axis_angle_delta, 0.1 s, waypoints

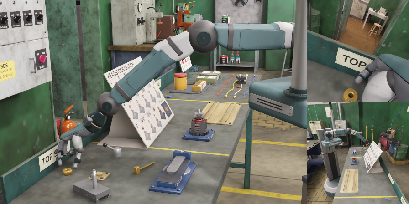R 388 700 30, -21 28 -94, 79 61 0, 28, tips 15 17 124, 15 77 125, 6 44 74. Base. Camera -849 923 543, 89 -38 -25, -40 -92 -2

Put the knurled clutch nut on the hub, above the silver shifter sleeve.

position: 0.1 0.1 -0.8; rotation: 0.44 0.45 -0.78 1.8; gripper: 2.9; thumb: 0.0 -0.1 0.0; index: 0.0 0.1 0.0; middle: 0.0 0.0 0.0
base: 0.0 0.0 0.0
